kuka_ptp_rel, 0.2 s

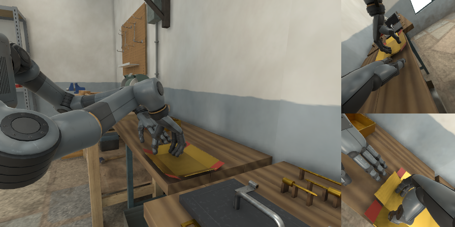R joints 48 25 -51 93 37 -81 47, 598 9 24, -20 -1 -98, 94 28 -19, 51, tips 17 13 124, 27 80 125, 6 80 124, -16 81 121. L joints 21 45 -23 106 67 -69 -27, 561 187 -7, 1 0 -100, -50 87 0, 48, tips 71 -87 86, 34 -146 92, 6 -157 97, -22 -148 93. Torso joints 586. Base. Camera 461 -600 272, 25 95 -18, 97 -25 1

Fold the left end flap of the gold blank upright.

R: GRIP(52.9)
R: SET_middle({middle_x 0.0, middle_y 1.5, middle_z 0.3})
L: PTP_REL {A1 0.07, A2 -0.01, A3 -0.01, A4 -0.09, A5 0.04, A6 -0.02, A7 -0.04}
L: GRIP(48.1)
